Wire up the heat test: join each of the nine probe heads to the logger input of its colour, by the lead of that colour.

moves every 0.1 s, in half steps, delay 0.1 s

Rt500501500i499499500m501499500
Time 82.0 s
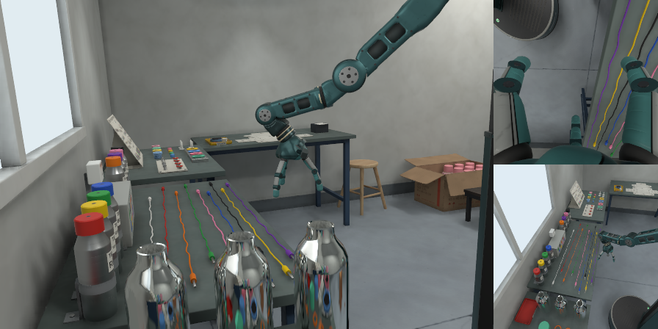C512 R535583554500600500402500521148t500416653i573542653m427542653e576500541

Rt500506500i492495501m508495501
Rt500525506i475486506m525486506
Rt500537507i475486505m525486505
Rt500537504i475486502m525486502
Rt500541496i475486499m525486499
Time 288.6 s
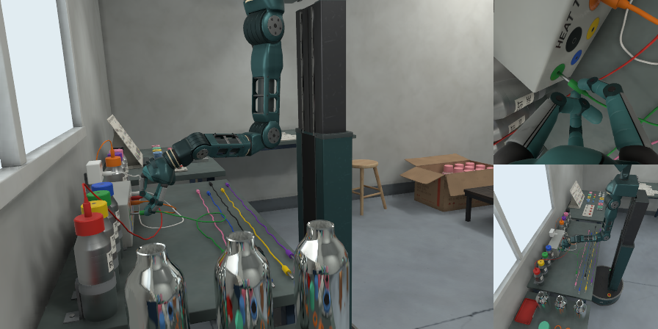C512 R423588532456589488586546522021t500530607i511507652m488507652e516544583

R494498499
hold
hold
hold
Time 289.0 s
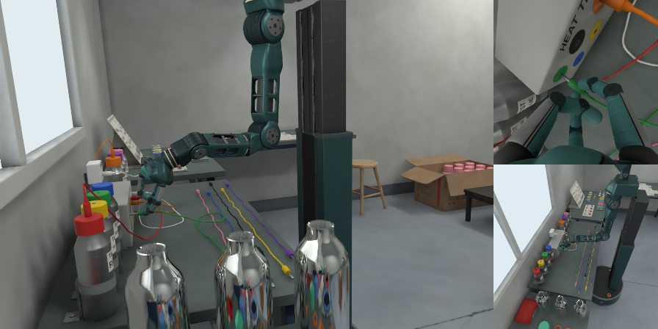C512 R422588532456589488586546522021t500530607i511507652m488507652e515544583

R496500499
R493498497
R489498496
R487498497
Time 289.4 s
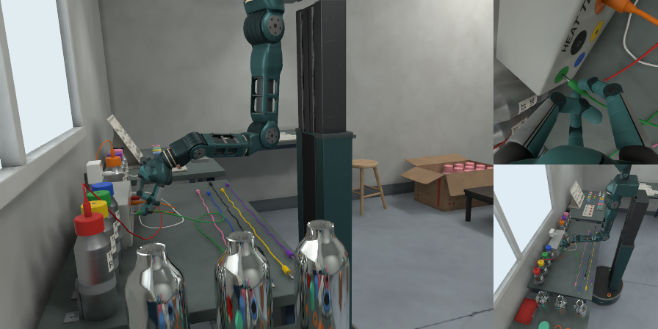C512 R421588532456589489586545522021t500530607i511507652m487507652e514544582

R485498497
R485496495
hold
R491498498
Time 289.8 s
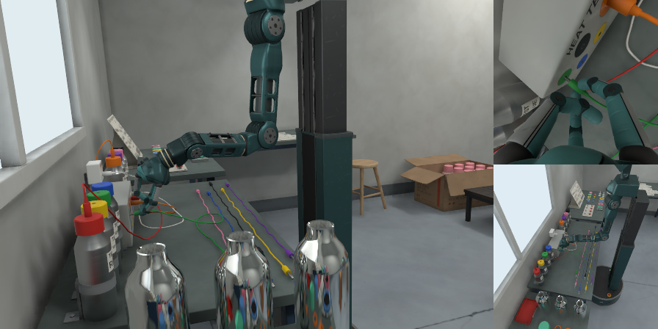C512 R419588531456589489587545522022t500530607i511507652m487507652e513544581

hold
hold
hold
Ri504502499m498501500
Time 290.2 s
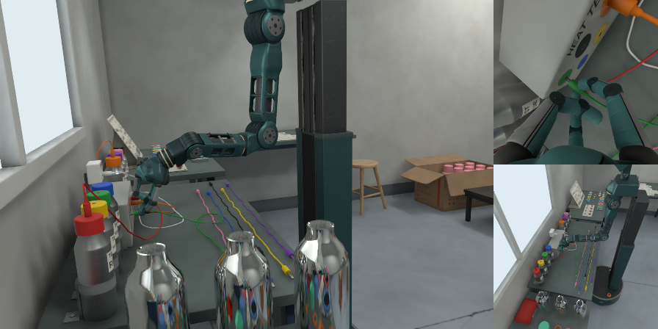C512 R419588531456589489587545522021t500530607i511506652m487507652e513544581

Ri510506499m496502500
Rt500500499i510506498m495503500
R500502500502500500500i508505500m497502500
Ri500500501m500500501
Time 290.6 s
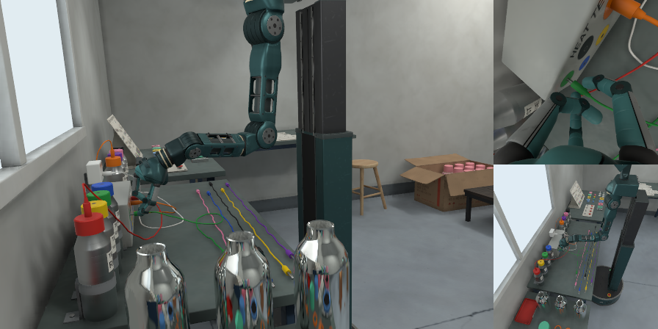C512 R418588531456589489586545522032t500530606i521512650m483510652e512544581

Ri496498502m501499500
Ri495497502
Rt500500501i496498501
hold
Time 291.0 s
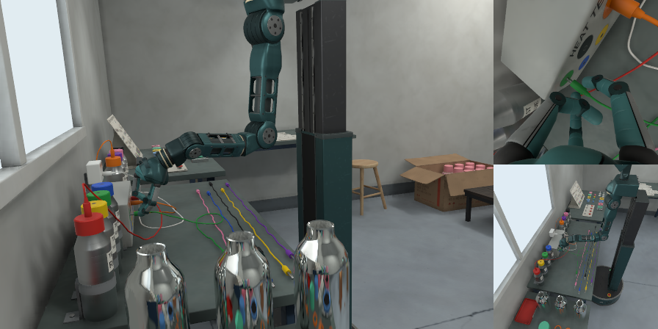C512 R419588531456589489586545522029t500530606i517510652m484509652e512544581

hold
R513502503
R524504505
R524506505
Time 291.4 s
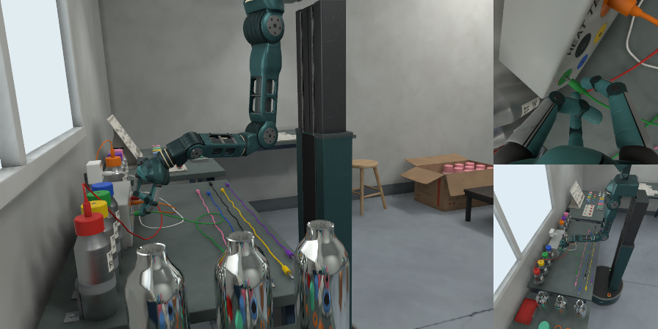C512 R421588531456589489586545522027t500530607i516509652m484509652e514544582

R517506504
R509504502
hold
hold
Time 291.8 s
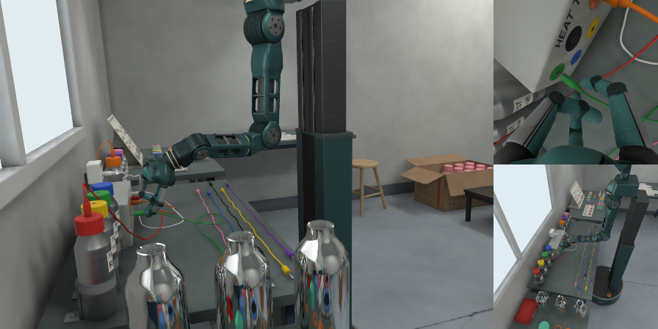C512 R423589532456589489586545522027t500530607i516509652m484509652e516544583

hold
Ri491495500m509495500
Ri488493498m512493498
hold
Ri492495497m508495497
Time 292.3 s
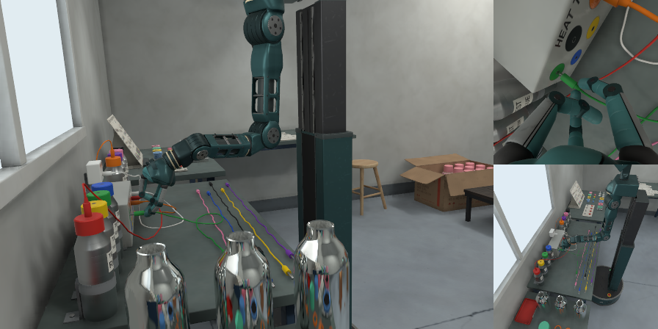C512 R423589532456589489586545522018t500530607i510506653m490506653e516544583

Ri487493493m513493493
Ri483490489m517490490
Ri479488486m520488486
Rt500500499
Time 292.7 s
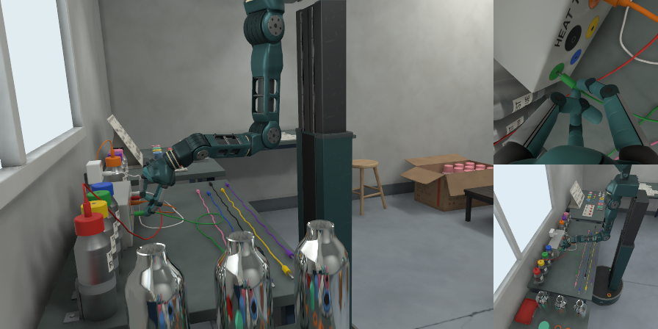C512 R424589532456589489586545522016t500530607i509505653m491505653e516544583

Ri480488485m520488485
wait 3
R494500499
R489500498
R485500495
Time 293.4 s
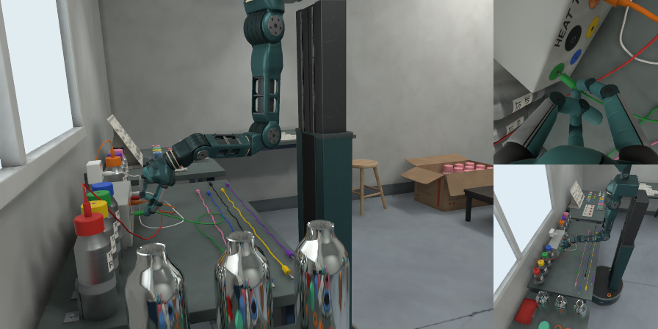C512 R423589532456589489587545522016t500530606i509505652m491505652e515544583

R480498492
R474496491
R470496492
R470498492
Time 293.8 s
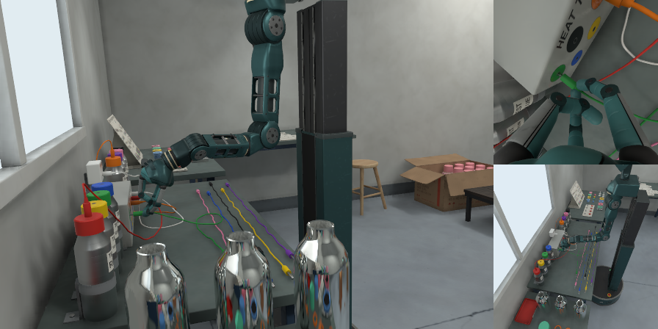C512 R421589531457589489587545522017t500530606i509505652m491505652e513544581

R474500491
R478498495
hold
hold
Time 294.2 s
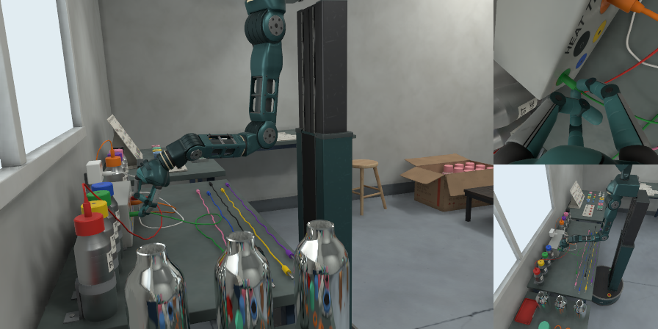C512 R420589531457590489587544522017t500530606i509505652m491505652e512544580

R489500496
R498498498
R500500500
R502500502
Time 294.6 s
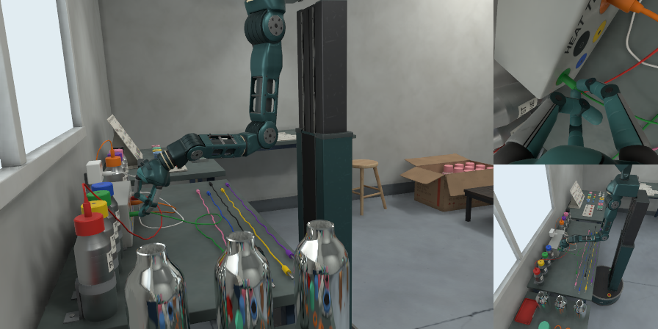C512 R420589531457589489587545522017t500530606i509505652m491505652e513544581

R502500502
hold
hold
Ri511506499m489506499
Ri510506499m490506499
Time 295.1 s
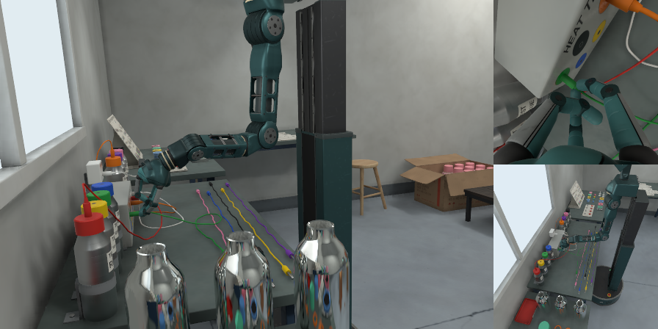C512 R420589531456589489586545522017t500530606i509505652m491505652e513544581

Ri510506499m490506499
Rt500500501i507504501m493504501
Ri500500502m500500502
Ri497498502m503498502
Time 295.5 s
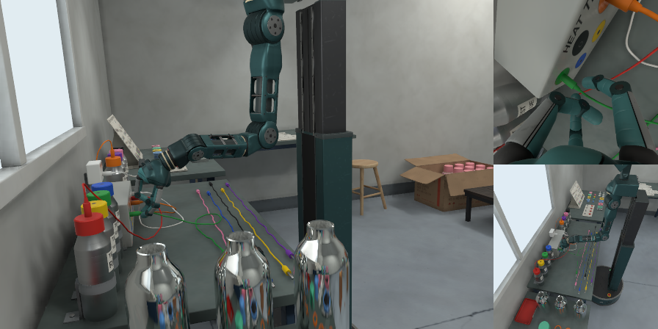C512 R420589531456589489586545522033t500530606i519511651m481511651e514544581

hold
hold
hold
R509480502496502499500
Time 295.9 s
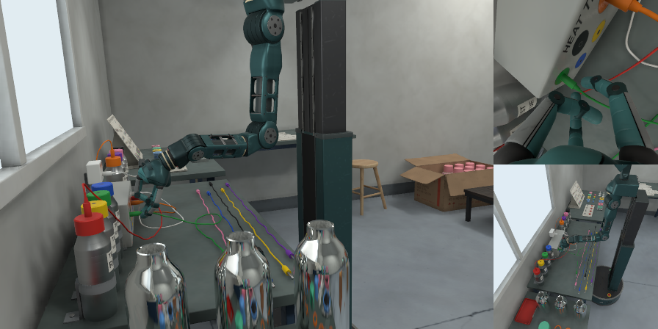C512 R420589531456589489586545522028t500530607i516509653m484509653e514544581

R517458502489506498500
R527446502476514491500
R533446499462522486500
R536452494449528481500
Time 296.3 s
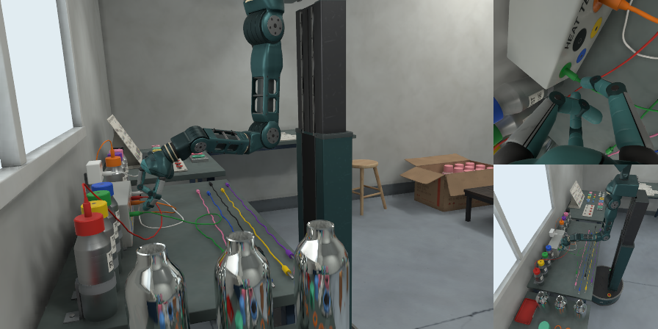C512 R425580531458589481589544510027t500530607i516509653m484509652e517544584

R533462491440532476500
R530472487437534473500
R526478486438534471500
R524482487439536466500
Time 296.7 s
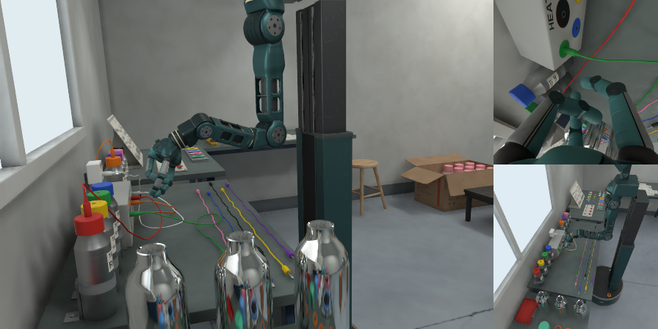C512 R432573528465580452593524472027t500530607i516509653m484509652e522544588

R524488487441536464500
R523492485443536463500
R521496485444534461500
R521498485446534459500
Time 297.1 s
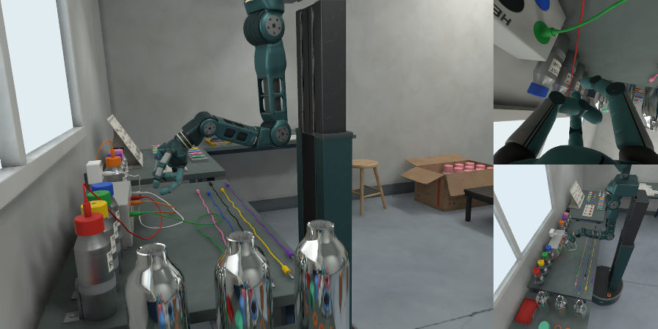C512 R437569524467562429583483447027t500530607i516509653m484509652e526544590

R521500485447534456500
R521500485449536454500
R521500485450536451500
R521500483452534451500
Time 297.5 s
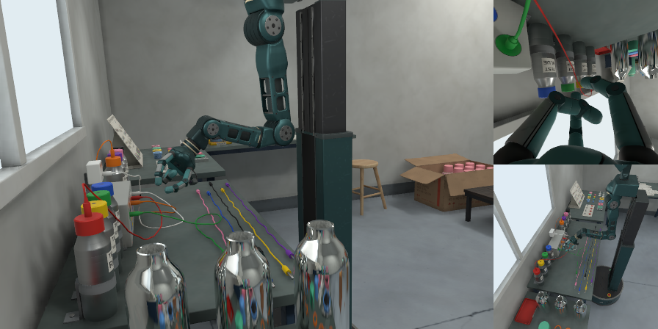C512 R441569521463542417555438444027t500530607i516509653m484509652e529543591

R521498483452534451500
R521498483454536449500
R521496483455536446500
R521496483457534446500
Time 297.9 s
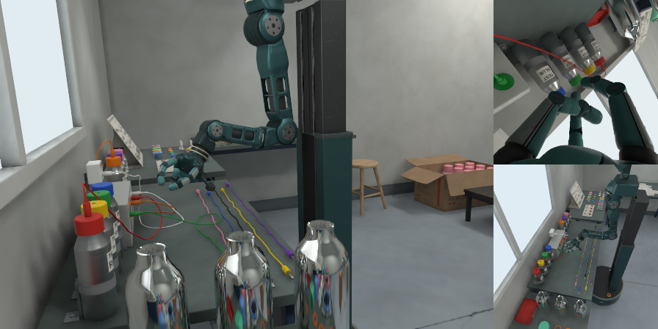C512 R445568517453527416513408463027t500530607i516509653m484509652e531543593

R523498485459534445500
R524502487463534443500
R526504488466532440500
R526504490468532437500
